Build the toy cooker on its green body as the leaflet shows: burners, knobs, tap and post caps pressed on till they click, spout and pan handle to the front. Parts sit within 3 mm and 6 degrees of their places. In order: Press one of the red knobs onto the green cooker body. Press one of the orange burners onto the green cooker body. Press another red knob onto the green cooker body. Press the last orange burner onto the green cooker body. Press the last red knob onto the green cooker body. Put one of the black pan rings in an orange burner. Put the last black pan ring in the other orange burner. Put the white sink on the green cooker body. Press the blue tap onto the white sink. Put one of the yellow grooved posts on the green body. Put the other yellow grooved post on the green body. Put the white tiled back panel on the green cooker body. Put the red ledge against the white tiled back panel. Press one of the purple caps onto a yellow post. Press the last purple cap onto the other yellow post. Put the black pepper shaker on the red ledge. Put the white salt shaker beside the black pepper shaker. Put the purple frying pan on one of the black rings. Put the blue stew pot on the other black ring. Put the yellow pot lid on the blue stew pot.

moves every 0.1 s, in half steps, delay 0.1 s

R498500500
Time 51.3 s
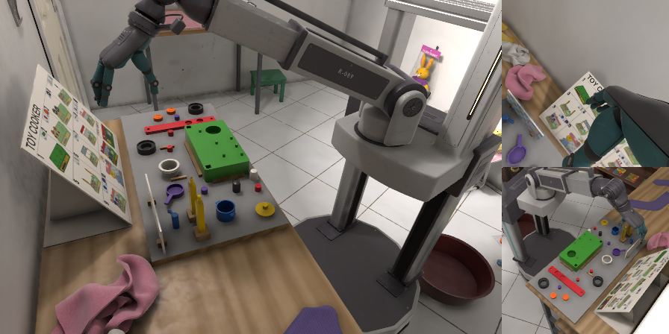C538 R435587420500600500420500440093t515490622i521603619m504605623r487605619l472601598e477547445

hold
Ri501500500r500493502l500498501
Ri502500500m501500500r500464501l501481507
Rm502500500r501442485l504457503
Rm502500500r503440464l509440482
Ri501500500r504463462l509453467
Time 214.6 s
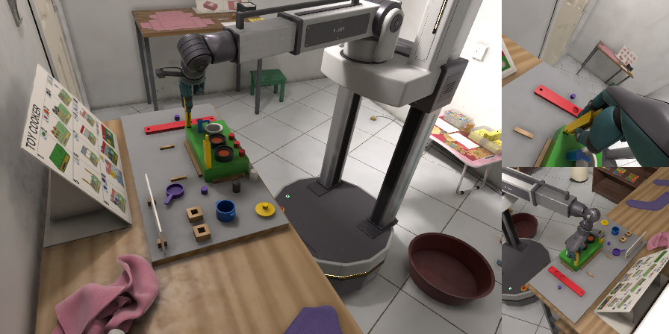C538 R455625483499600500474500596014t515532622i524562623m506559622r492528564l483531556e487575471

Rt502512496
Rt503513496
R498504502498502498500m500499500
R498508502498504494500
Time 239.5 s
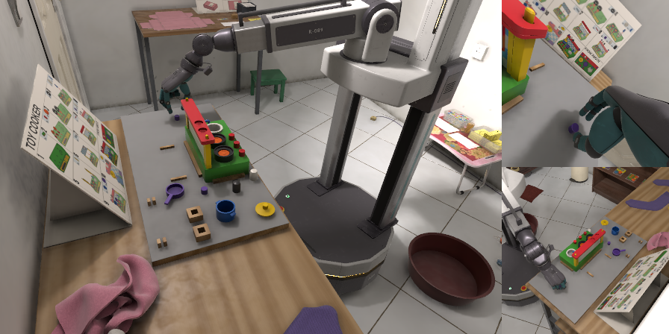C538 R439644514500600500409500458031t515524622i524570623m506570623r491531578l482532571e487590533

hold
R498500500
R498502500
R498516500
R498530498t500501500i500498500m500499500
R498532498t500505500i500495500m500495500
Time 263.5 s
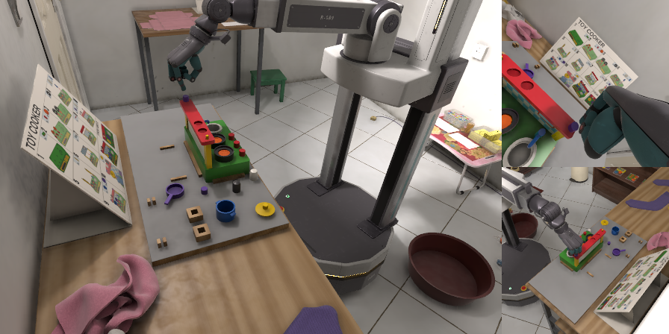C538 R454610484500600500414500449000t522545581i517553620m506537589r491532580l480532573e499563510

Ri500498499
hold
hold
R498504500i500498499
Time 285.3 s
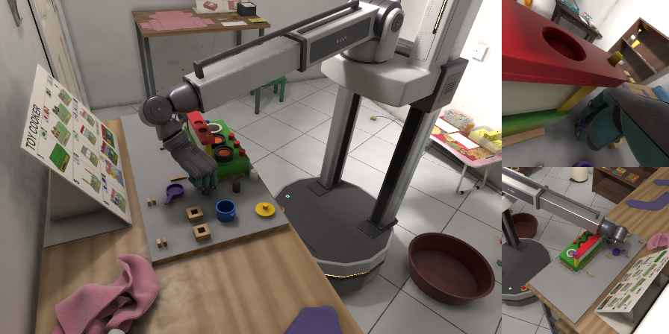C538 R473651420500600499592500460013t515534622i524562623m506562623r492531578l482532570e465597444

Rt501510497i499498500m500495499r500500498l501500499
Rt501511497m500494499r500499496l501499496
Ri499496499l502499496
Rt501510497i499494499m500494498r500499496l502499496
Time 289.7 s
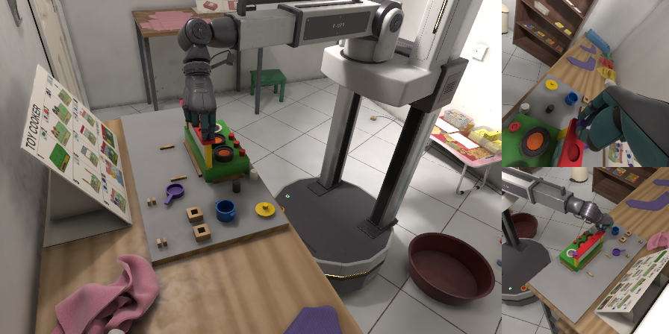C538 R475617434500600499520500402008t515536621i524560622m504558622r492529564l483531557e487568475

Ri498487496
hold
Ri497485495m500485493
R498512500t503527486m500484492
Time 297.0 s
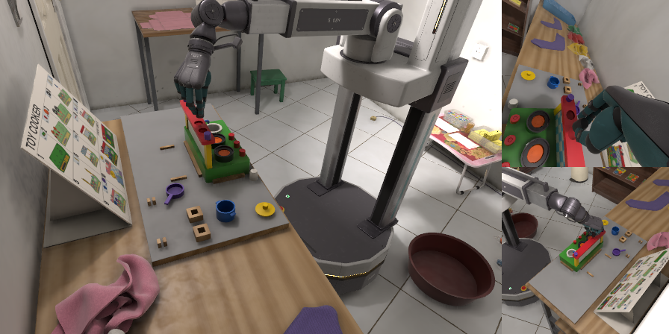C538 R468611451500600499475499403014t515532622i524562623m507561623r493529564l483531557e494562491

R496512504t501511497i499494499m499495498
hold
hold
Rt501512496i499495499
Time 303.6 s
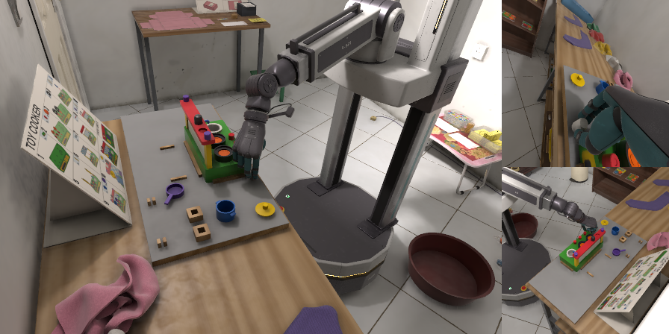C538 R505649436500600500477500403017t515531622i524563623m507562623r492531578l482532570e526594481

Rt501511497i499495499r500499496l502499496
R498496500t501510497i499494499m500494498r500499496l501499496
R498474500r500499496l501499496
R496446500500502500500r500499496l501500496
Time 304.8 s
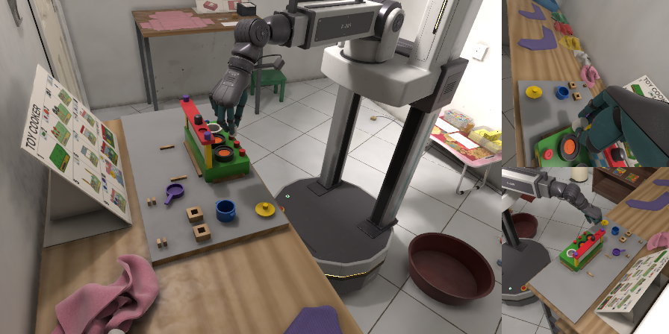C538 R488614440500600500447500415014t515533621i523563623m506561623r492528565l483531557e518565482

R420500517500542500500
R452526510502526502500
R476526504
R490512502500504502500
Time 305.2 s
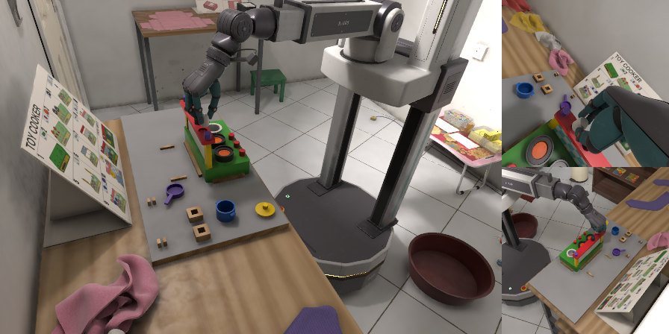C538 R472612443501600500424501435014t515533621i523563623m506561623r492528564l483531557e509564480

hold
hold
hold
R500504500
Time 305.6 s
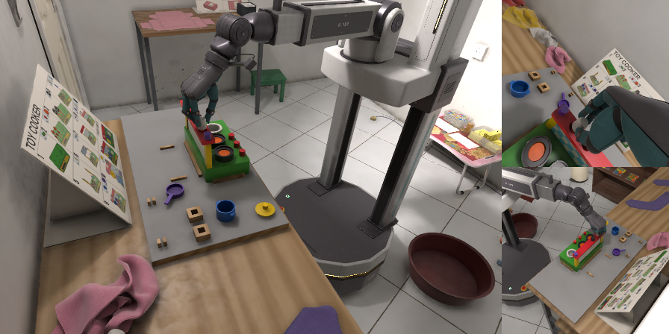C538 R471613443500600500423500436014t515533621i523563623m506561623r492528564l483531557e509565480

R500510502
R498510502
R498508500
R498506500
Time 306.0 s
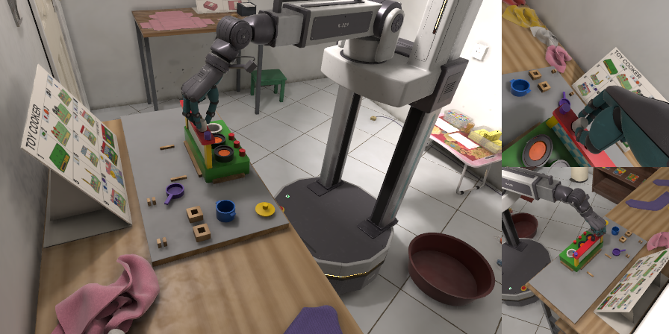C538 R471615444500600500423500436014t515533621i523563623m506561623r492528564l483531557e509566480

Rt500514495i499491498
R498500500
hold
hold
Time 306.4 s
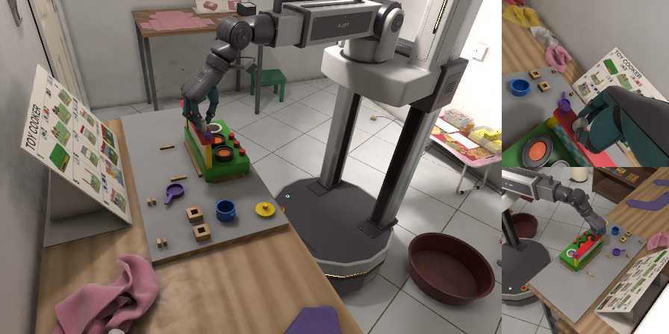C538 R471615443500600500423500436014t515533621i524563623m506561623r492528564l483531557e509566480

hold
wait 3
R498500502
R498498502
R498498500
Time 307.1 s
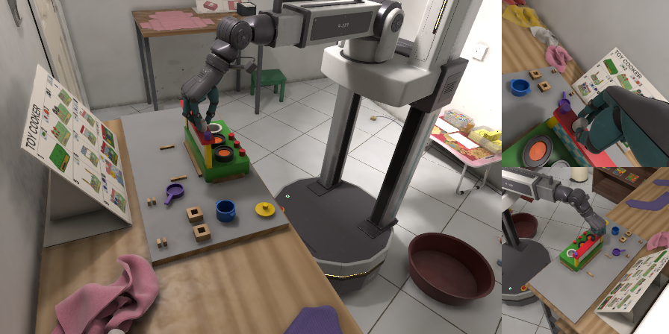C538 R471615443500600500423500436014t515533621i524563623m506561623r492528564l483531557e509566480

hold
R500500498
R500502500
R498504500
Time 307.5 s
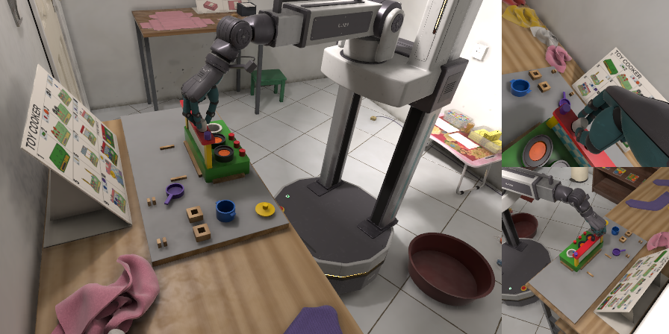C538 R471615443500600500423500436014t515533621i524563623m506561623r492528564l483531557e509566480

R498506500
hold
R498504502
R498506502
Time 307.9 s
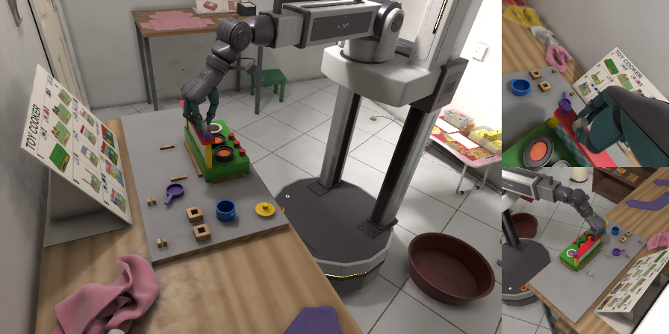C538 R471616443500600500423500436014t515533621i524563623m506561623r492528564l483531557e509567480

R498508500
R498506500
hold
hold
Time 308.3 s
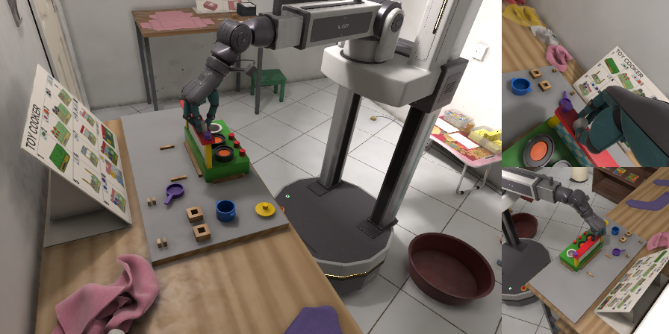C538 R471617443500600500423500436014t515533621i524563623m506561623r492528564l483531557e509568480

hold
R498502500
Rt501509497i499495499m500495498r500500499
Rt500502500i500499500m500499500r500500499
Rt500499500i500501500m500501500r499500500
Rr499500500
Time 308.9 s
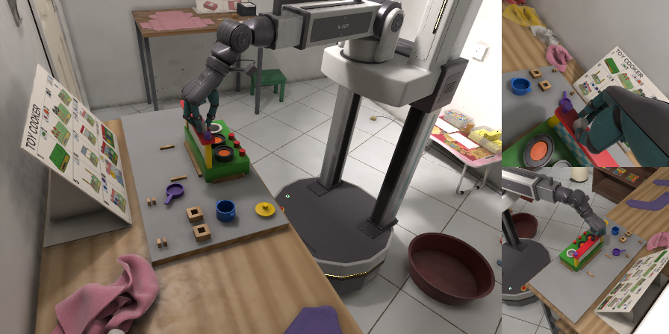C538 R471617443500600500423500436015t515532622i524563623m506561623r492528564l483531557e509568480

Ri500501500m500501500r500500499
Rt500499500i500501500m500501500r500500499
Rt500497500i500506500m500504500
Rt500495500i500504500m500505500
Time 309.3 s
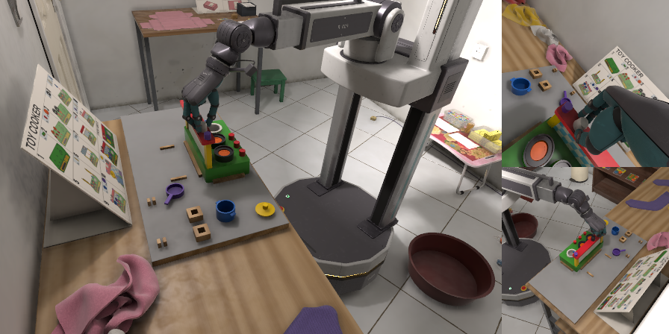C538 R471617443500600500423500436019t515530622i524565623m506563623r492528565l483531557e509568480

R498482500t500497500m500505500r500500503l500500502
R496456498r500501506l500501508
R480450474508514504500m500501500r500500506l500500506
R459464440516534508500r499502508l500500506
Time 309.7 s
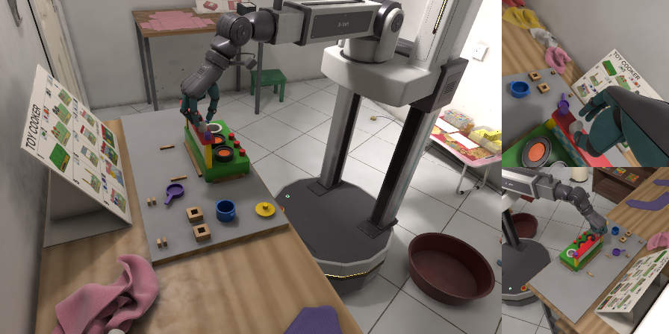C538 R470611443500600500422500437027t515527622i524569623m506569623r492529569l483531561e509564479

R443498415520544512500t500496500i499503500m500503500l500501506
R439536409522548512500t500493500i499507500m500507500r499502505
R447572421520542510500t500490500i500510500m500510500l500502505
R459596440516532508500t500489500i500511500m500511500l500501502
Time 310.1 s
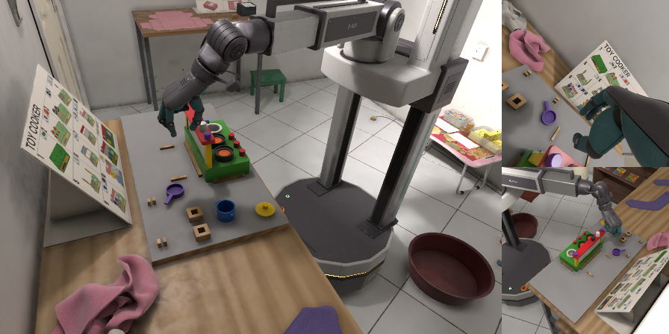C538 R458616425495598517406501467040t515520622i524575623m506575623r491531577l482532568e503567447

R472610460510522504500t500491500i500508500m500508500r500500501l500501502
R482616476506514502500
R490602488504506502500
R496580496502502502500l500500501
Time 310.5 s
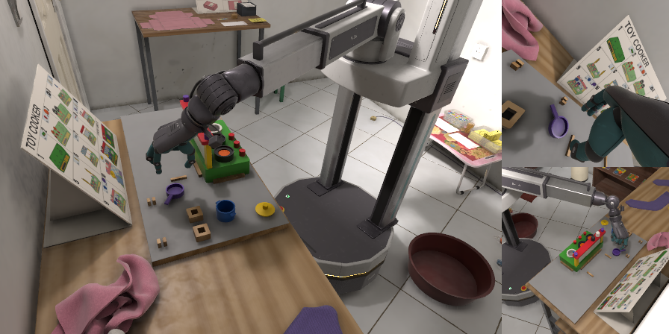C538 R455636419496597523402501478056t515512622i524583623m506583623r491531579l482532570e499582437

R498548500
hold
hold
hold
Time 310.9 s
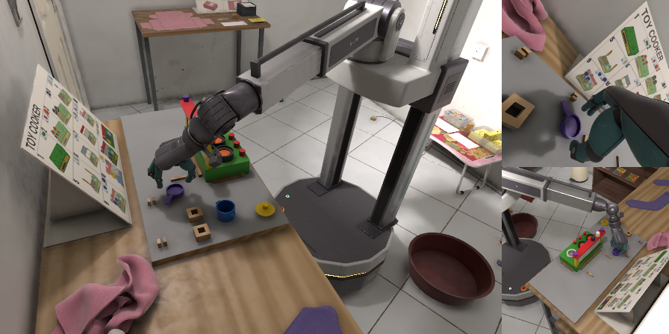C538 R454645419495597524402500478057t515512622i524583623m506583623r491531579l482532570e499592435

R498500500
hold
R498504500
R500518500
R500530500500498500500t500502500m500497500
R500530500t500504500i500498500m500495500
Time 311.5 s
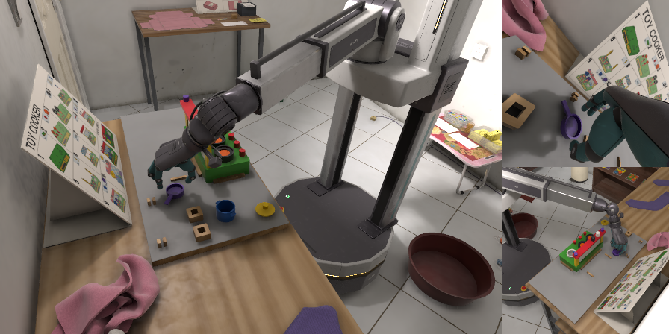C538 R454646419495597524402500478057t515512622i524583623m506583623r491531579l482532570e499593435

R498524500m500495500
Rt500503500m500495500
Rt500502500i500498500m500495500
Rt500502500m500495500
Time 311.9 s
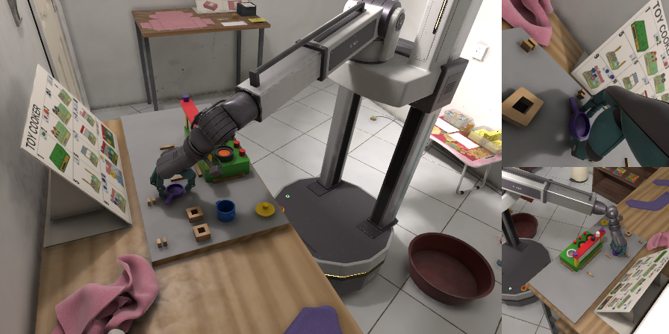C538 R454651418495597524403500478049t515515622i524581623m506578623r491531579l482532570e499598435

Rt500502500i500498500m500495500
Rt500498500m500499500
hold
Ri500498500
hold
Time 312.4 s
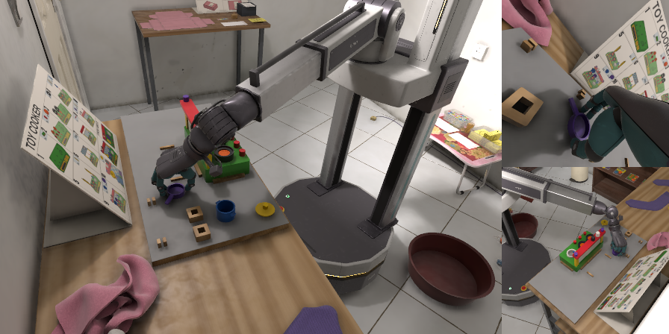C538 R454651418495597524403500478047t515514622i523579623m506574623r491531579l482532570e499597435

hold
Ri500498500
Ri500495500
Ri500492500
Ri500492500
Ri500496500m500499500
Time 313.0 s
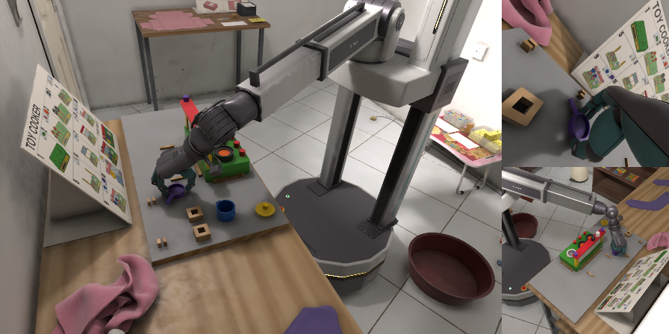C538 R454651418495597524403500478044t515514622i524572623m506574623r491531579l482532570e499597435

Rt501507499i500496499m500496499r500500498
R500496502t501514498i499493499m500493498r500499496l501499497
R500470502t502517497i499491498m500492498l502499496
R500436502500498500500r500499496
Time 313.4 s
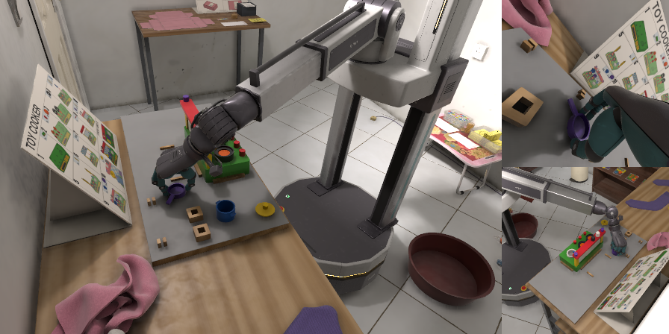C538 R454651418495597524403500478041t515515622i524572623m506571623r491531577l482532569e499597435

R504404508500488500500t501517497i499489498m500492498r500499496l502500496
R510384518500474500500r500499496l501499496
R520378534500452498500r500499496l501499496
R528384548500432498500r500499496l500499496
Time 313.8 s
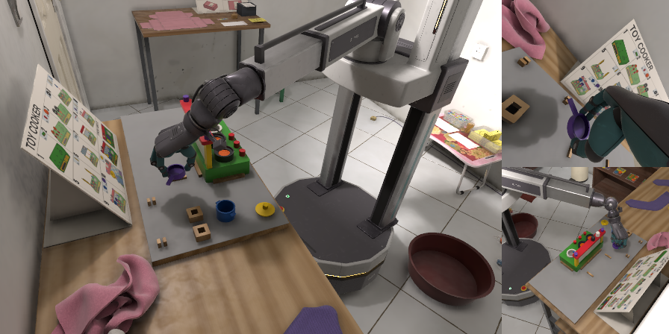C538 R456633420492597523405500469040t515515622i524571623m507570623r491529573l484531564e501581440

R533402560500416500500r500499496
R537424566500408500500r500499496l500500498
R537442568500404498500r500499496l501501498
R537454566500404498500
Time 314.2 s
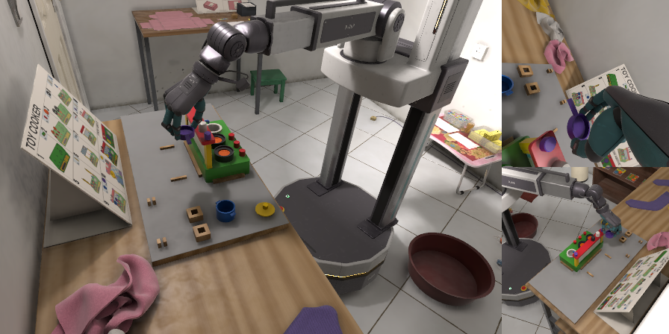C538 R462611431481597516437500422040t514515622i524571623m507570623r492528569l483530559e505564464

R535466566498404498500t502517496r500500497l500501499
R535476566498404498500
R533488566500404496500
R533504566500404496500t502517497r500501497
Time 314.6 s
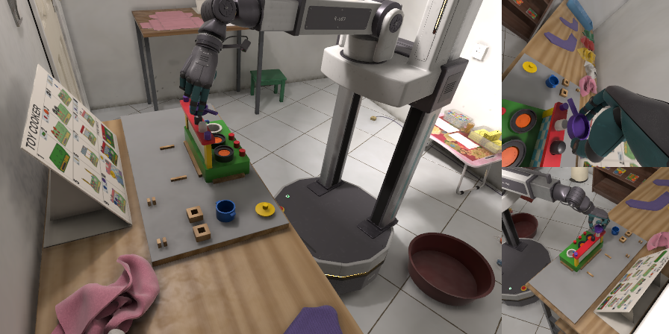C538 R470603445474597500502500400040t515516622i524571623m507571623r492528566l483531557e499557486

R531536564500408496500
R529570558500414496500
R520602540502440496500
R510618522502466496500
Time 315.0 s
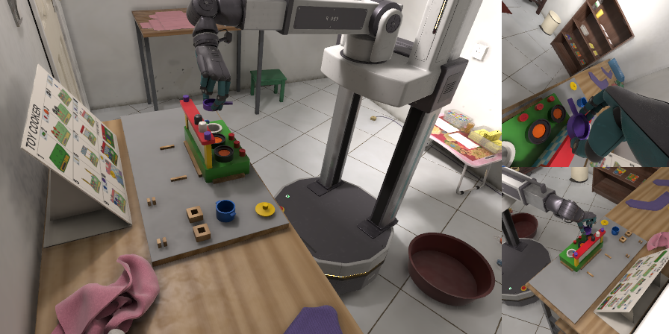C538 R477610457480597484563500422040t515516622i524571623m507571623r492528565l483531557e489562496

R504608510502486498500
R500580504
R500544502
hold
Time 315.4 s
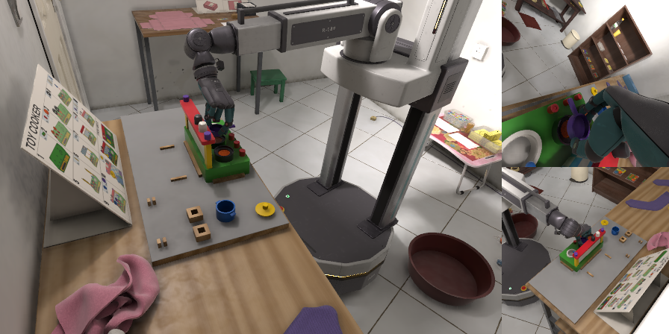C538 R479631460483597481575500433040t515516622i524571623m507571623r492529565l483531557e486580496

hold
hold
R498502500
R498506500502498500500
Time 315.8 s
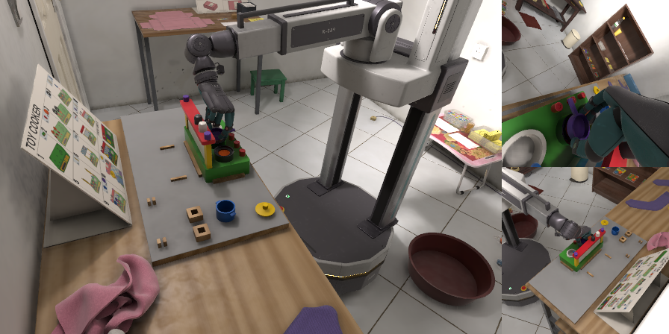C538 R479633460483597482574500433040t515516622i524571623m507571623r492529565l483531557e486581496

R498508500502496500500
R498510500
R498512500
R498512500
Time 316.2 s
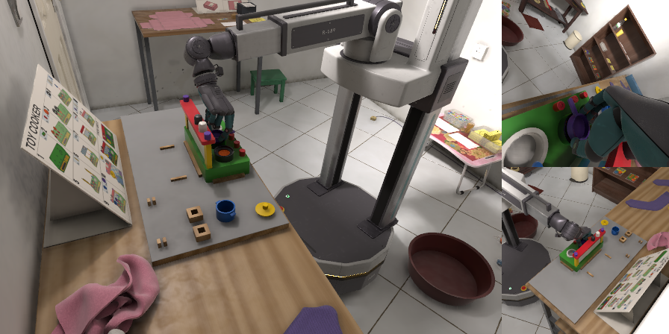C538 R479635460484597482576501435040t515516622i524571623m507571623r492529565l483531557e486583496

R498508500
hold
hold
Rt502511498i499493499m500495499
Rt500503500i500498500m500499500r500500499l501500500
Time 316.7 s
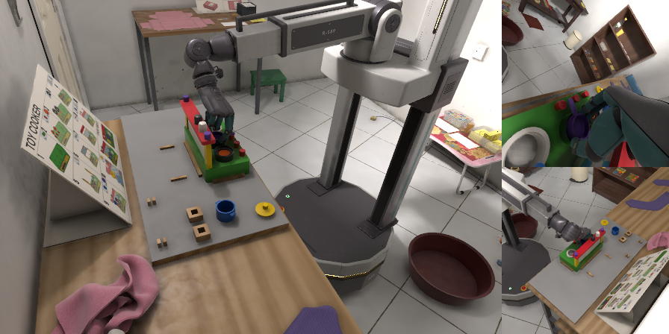C538 R479636460484597482576501434040t515516622i524571623m507571623r492529565l483531557e486584496

Rt500499500i500501500m500501500r500500501l501500500
Rr499500500l500500501
Rt500499500i500501500m500501500r500500499l499500500
Ri500501500m500501500r500500499
Rt500496500i500504500m500504500
R498488500t500494500i500511500m500509500r500500503l500500502
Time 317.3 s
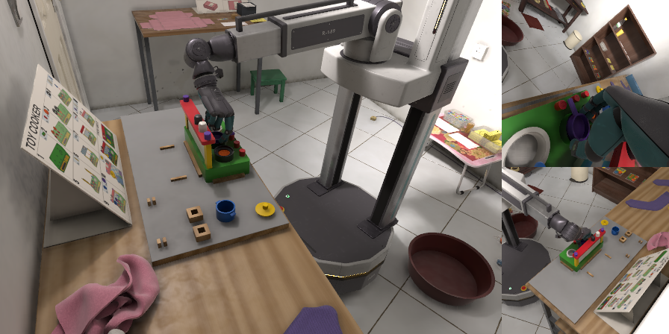C538 R479636460484597482576501434044t515513622i524573623m507573623r492528565l482531556e486584496

R498458500t500497500i500512500r500499505l500500505
R500422492500508500500t500501500i500506500r500502509l500500510
R502394480502528500500t500504500i499500500r500502508l500501508
R504396464504550496500t500497500i500503500m500506500r500501504
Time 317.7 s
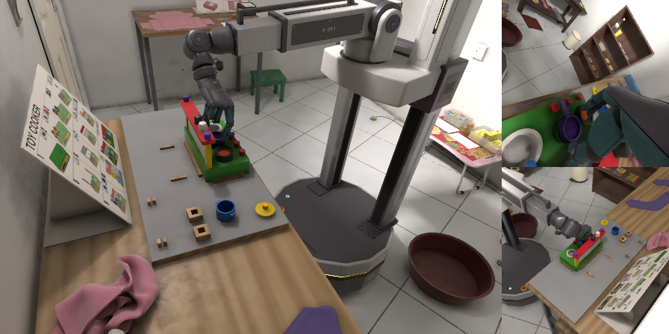C538 R479627460483597483574501433058t515509622i524584623m507581623r492528570l482531562e486577495

R507424446502574494500t500493500i500507500m500509500r499502504l500501505
R509456434502592494500i500507499m500508500l500500505
R509484432500598494500l500501502
R509502430498596494500l500500502
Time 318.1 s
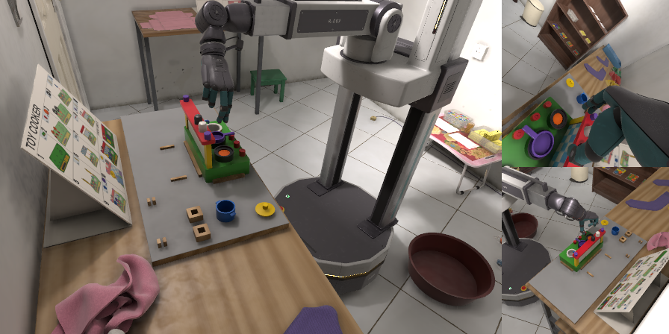C538 R481610449481598497525502403071t515504622i524590623m507590623r491531578l482532569e503562488

R507514432498596494500
R507522432496598496500
R507528432496598496500
R507532432494596496500
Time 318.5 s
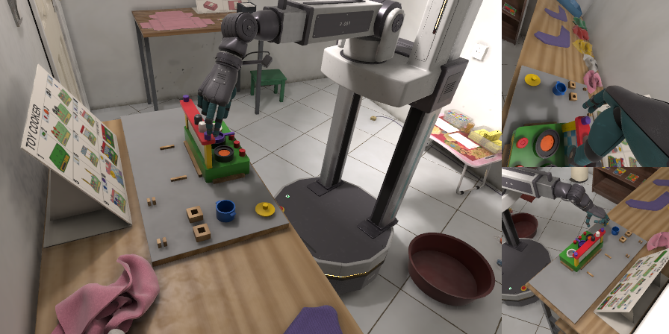C538 R482613437488599507464502407072t515504622i524591623m507591623r491532578l482532570e514564477

R507534432494596498500
R507536432494598500500
R507538434494596500500
R507538434492596502500
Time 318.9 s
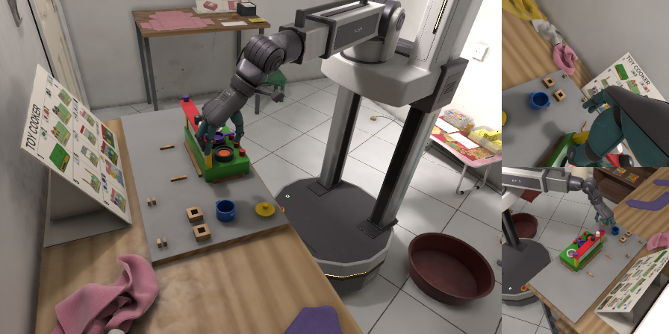C538 R485620423497600509412502452072t515504622i524591623m507591623r491532578l482532570e524570455

R507542434494598502500
R507546434494598502500
R507552436494596502500
R507558444496586504500
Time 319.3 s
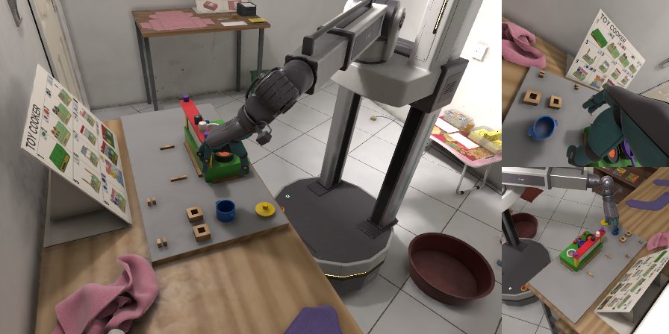C538 R487629409502600504402501521072t515504622i524591623m507591623r491532578l482532570e526577427

R504560456498564504500
R502550474498540502500
R502526488498518500500
hold
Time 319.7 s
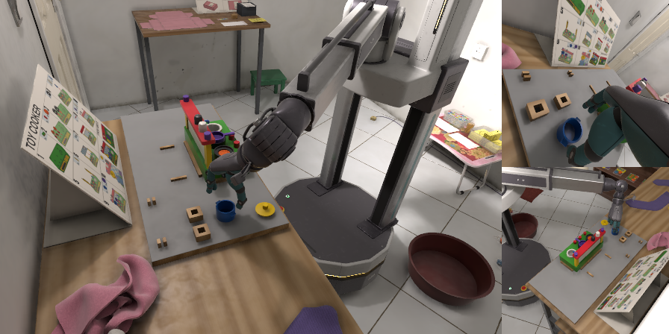C538 R488640400500600501423500564072t515504622i524591623m507591623r491532578l482532570e523588408

hold
hold
hold
R498516502
R498530502t500503500i500499500m500498500
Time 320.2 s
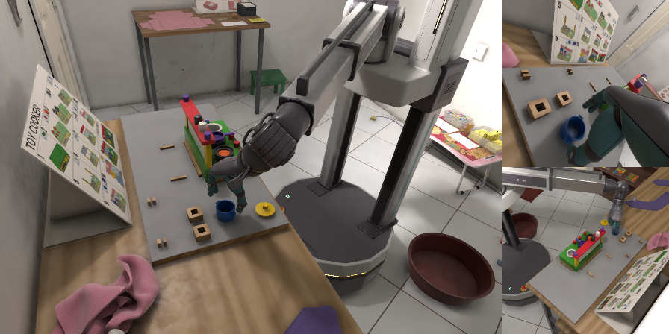C538 R489641400500600500424500565072t515504622i524591623m507591623r491532578l482532570e523589407

R498534500500502500500t500506500i500495501m500495500
R498526500i500494501
R498516502i500495500m500495500
R498504502i500498500m500495500
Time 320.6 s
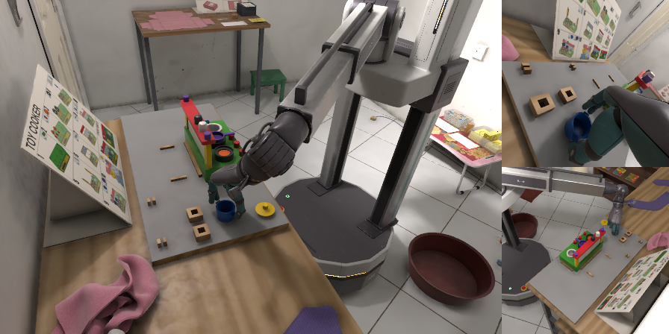C538 R489647400500600500425500566063t515508622i524586623m507587623r491532578l482532570e523594406

Rt500502500i500499500m500495500
Rt500497500i500497500m499500500
hold
hold
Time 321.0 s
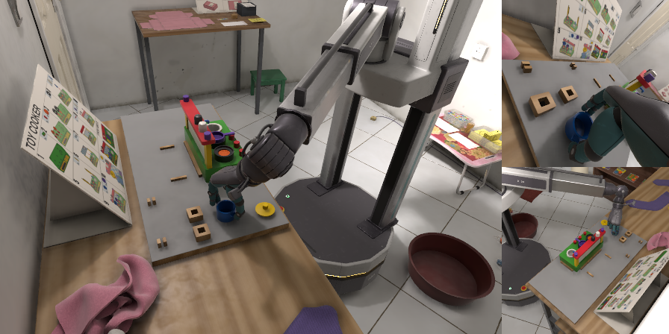C538 R489648400500600500425500566061t515508622i524583623m506584623r491532578l482532570e523594406

Ri500498500
Ri500498500
Ri500498500
Ri500498500
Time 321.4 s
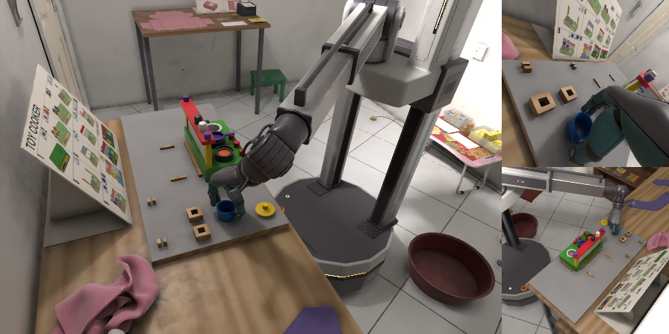C538 R489648400500600500425500566061t515506622i524580623m506584623r491532578l482532570e523594406

Ri500498500
Ri500498500
Ri500498500
Ri500495500
Ri500493500
Ri500492500
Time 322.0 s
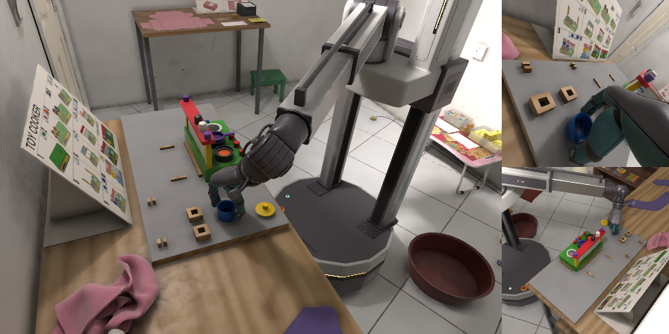C538 R489648400500600500425500566059t515506622i524576623m506584623r491532578l482532570e523594406

Ri500492500
Rt500505500i500497500m500498500
Rt500512499i499496499m500495499r500499498l501500499
Rt501517498i499493498m500493499r500499496l502499496
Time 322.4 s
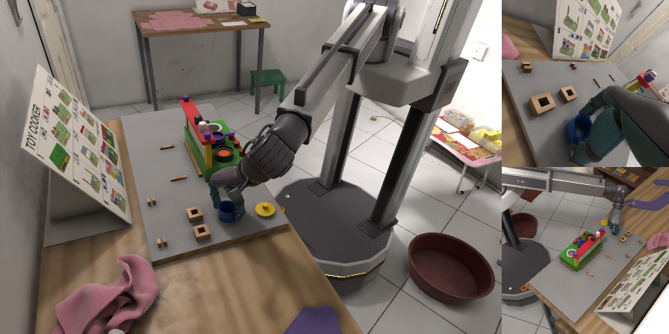C538 R489648400500600500425500566056t515506623i524570624m506584623r491532578l482532570e523594406

Rt501516498i499489498m500493499
Rt501514498i499487498r500499496l502499496
Ri498487498r500499496l502499496
Rr500499496l501499496
